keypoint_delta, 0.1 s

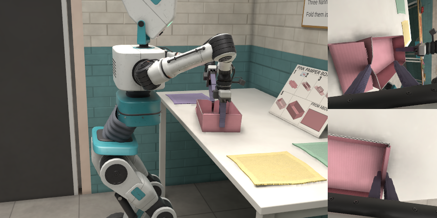R 270 497 1524, 0 100 -2, 0 -2 -100, 9. L 268 430 1816, -1 57 -82, 0 -82 -57, 72. Base. Camera 536, 0 27 96, 100 -1 0

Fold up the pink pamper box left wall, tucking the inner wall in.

R500504502500500490500499499 L501479513501506505501494497 B500500500
